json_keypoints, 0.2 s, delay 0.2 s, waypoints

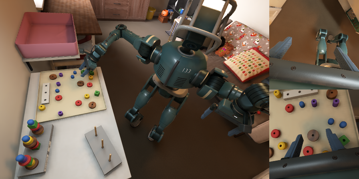R 353 -516 110, 55 -32 -77, -50 -87 0, 60. L 300 292 320, 0 0 -100, 0 -100 0, 110. Base. Camera 753 79 778, -60 -26 -76, -57 80 17
{"right": {"points": [286.6, -477.1, 202.5, 372.9, -481.1, 110.2, 333.3, -550.2, 110.4]}, "left": {"points": [299.6, 292.5, 440.2, 299.6, 227.5, 320.2, 299.6, 357.5, 320.2]}, "base": [0.0, 0.0, 0.000]}

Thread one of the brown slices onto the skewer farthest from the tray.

{"right": {"points": [300.4, -480.2, 182.7, 386.6, -483.3, 90.2, 347.6, -552.7, 90.4]}, "left": {"points": [299.6, 292.4, 439.6, 299.7, 227.4, 319.6, 299.6, 357.4, 319.6]}, "base": [-0.1, 0.1, 0.000]}
